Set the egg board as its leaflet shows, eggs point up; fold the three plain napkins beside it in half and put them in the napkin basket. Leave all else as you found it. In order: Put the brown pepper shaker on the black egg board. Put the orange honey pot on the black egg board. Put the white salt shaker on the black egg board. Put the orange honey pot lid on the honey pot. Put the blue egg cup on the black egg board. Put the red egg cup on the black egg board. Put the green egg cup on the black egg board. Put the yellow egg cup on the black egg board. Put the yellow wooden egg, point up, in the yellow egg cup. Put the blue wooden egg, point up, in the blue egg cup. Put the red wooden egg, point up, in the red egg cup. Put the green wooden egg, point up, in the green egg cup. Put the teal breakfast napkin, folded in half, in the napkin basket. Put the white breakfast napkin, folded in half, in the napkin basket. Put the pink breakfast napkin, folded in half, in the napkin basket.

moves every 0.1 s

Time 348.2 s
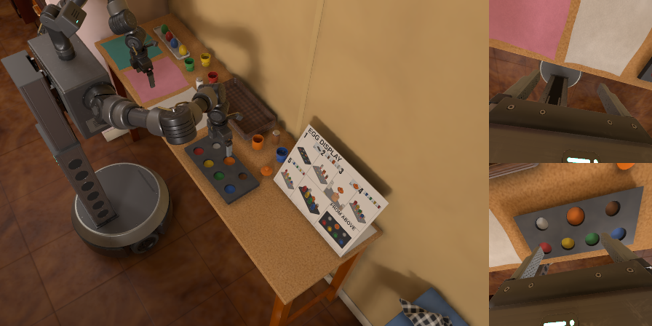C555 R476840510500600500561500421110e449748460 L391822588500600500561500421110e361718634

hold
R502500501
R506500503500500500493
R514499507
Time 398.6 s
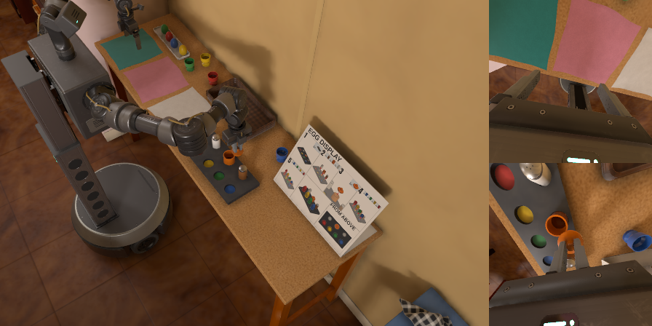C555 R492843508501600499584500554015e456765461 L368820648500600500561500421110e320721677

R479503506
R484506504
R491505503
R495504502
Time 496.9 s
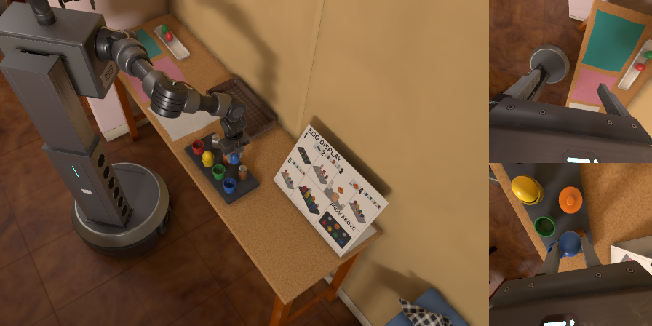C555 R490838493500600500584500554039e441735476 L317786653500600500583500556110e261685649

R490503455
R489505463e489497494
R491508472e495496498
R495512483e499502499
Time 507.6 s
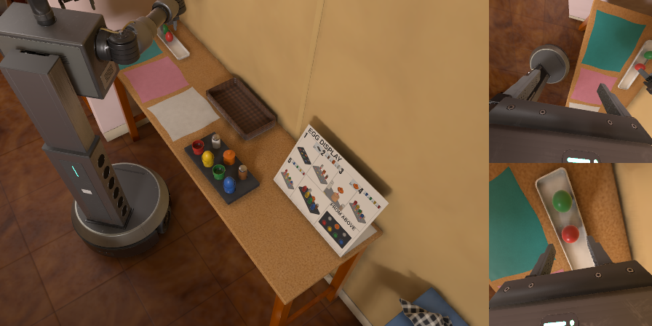C555 R399851710491598518590500543061e422764642 L316786653500600500583500556110e260685648

R499526504
R499521502
R499514501
R500508501
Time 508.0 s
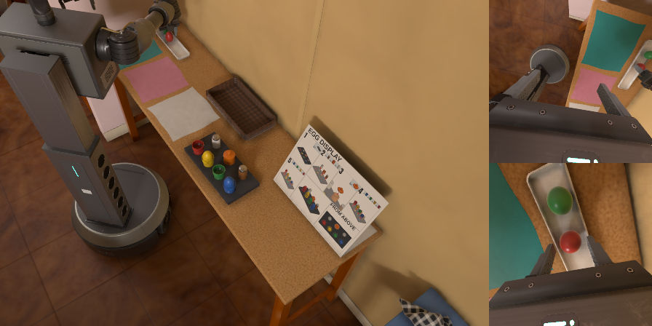C555 R398862711491598519590500543061e416770643 L317786653500600500583500556110e260685648

R500504500
hold
hold
hold
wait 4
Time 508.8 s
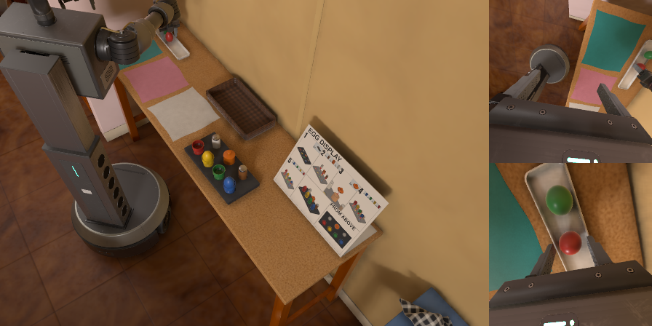C555 R398863711491598519590500543061e416771643 L317786653500600500583500556110e260685648

hold
R500499501500500500497
R499499503500500500496
hold
R500500501500500500497
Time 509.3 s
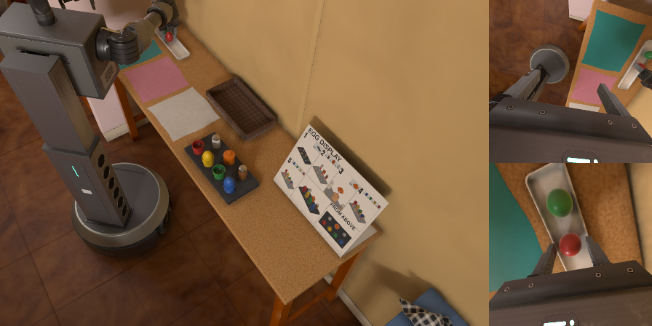C555 R398863712491598519590500543057e414771643 L317786653500600500583500556110e260685648

hold
R500500499500500500497
hold
R500500500500500500497
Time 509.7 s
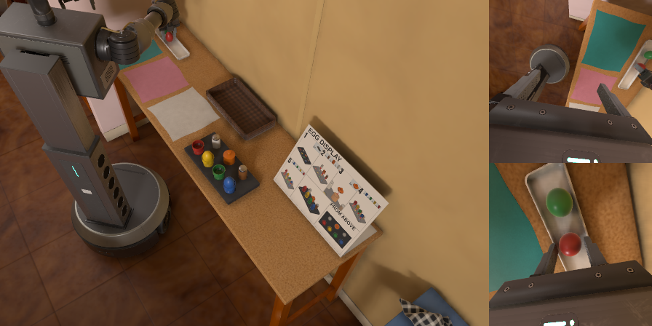C555 R398863712491598519590500543051e414771643 L317786653500600500583500556110e260685648

hold
R500499500500500500497
hold
R500500500500500500497
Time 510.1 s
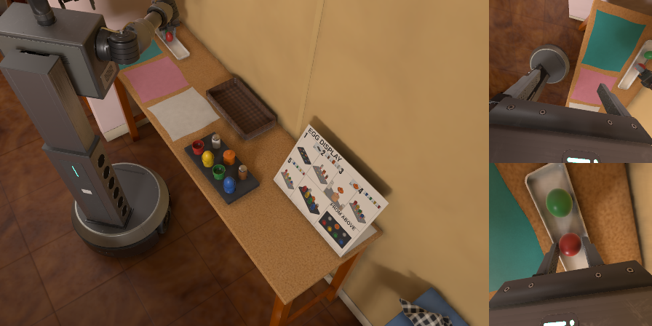C555 R398862712491598519590500543045e414771643 L316786653500600500583500556110e260685648

hold
R499500500500500500497
hold
R500499500500500500497
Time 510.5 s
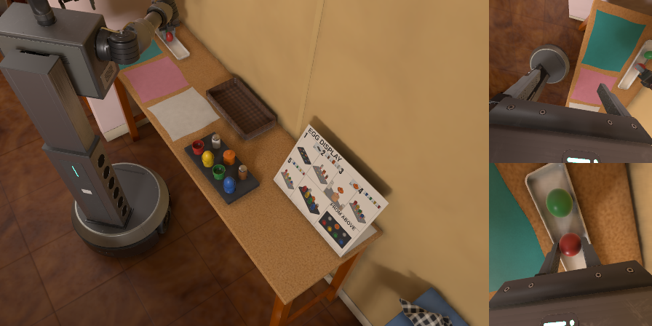C555 R398863712491598519590500543039e414771643 L317786653500600500583500556110e260685648

hold
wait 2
R500497499
R500492499
R501483499
